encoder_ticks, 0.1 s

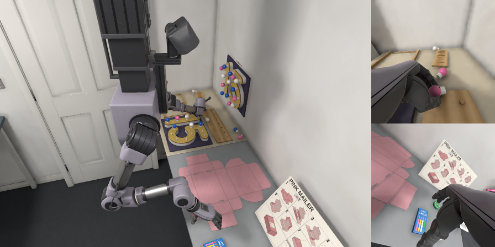R joints -33 8 138 0 -68 0, 295 -303 964, 1 -11 -99, 100 8 0, 96, tips 15 -12 123, 26 105 124, 5 106 125, -16 106 122, -40 102 103. L joints 3 37 44 -12 -47 140, 330 768 833, 41 27 -87, 55 -83 0, 24, tips 15 -27 124, 22 -66 125, 5 -65 126, -11 -40 64, -27 -38 58. Torso joints 583. Base. Camera 228 -957 2082, -2 78 -63, 100 1 -2
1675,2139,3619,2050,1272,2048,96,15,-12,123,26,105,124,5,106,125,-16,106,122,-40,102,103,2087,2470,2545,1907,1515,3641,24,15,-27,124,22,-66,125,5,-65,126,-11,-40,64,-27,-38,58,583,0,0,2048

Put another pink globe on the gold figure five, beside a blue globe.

1675,2137,3619,2050,1272,2046,96,15,-12,123,26,105,124,5,106,125,-16,106,122,-40,102,103,2053,2492,2625,1950,1456,3607,8,16,-41,121,22,-59,123,5,-58,123,-11,-40,61,-27,-38,56,583,0,0,2048
